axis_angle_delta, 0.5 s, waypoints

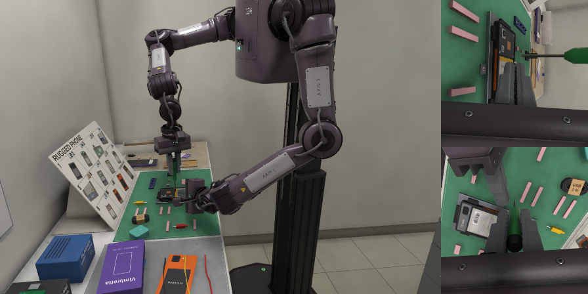R 376 -18 164, 0 0 -100, 97 24 0, 14. L 355 -25 71, 30 -90 -31, -12 -36 92, 1. Base. Camera 504 862 562, -30 -89 -34, -95 32 0

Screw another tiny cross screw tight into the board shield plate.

right position: -0.5 -0.4 4.1; rotation: 0.00 -0.04 -1.00 11.8; gripper: 0.0
left position: 0.1 0.0 0.7; rotation: 0.24 -0.94 -0.26 17.1; gripper: 0.4
base: 0.0 0.0 0.0
